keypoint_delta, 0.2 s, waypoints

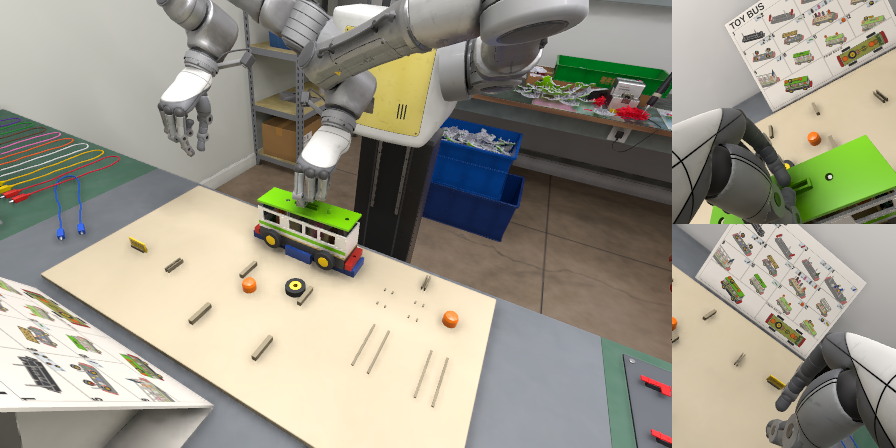R -270 321 678, 0 100 0, -47 0 -88, 3, tips 16 37 134, 17 65 135, 7 47 80, -11 44 71. L -32 375 573, -10 99 -3, 33 6 94, 0, tips 18 -41 122, 20 -60 124, 7 -47 68, -11 -41 63. Base. Camera 505, 4 59 80, 100 -6 0

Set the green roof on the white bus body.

R500500500498500495502500503t500500500i500500500m500499499r500500500 L499502500502500500502500500t501491497i501509496m500500500r500500500 B500500500
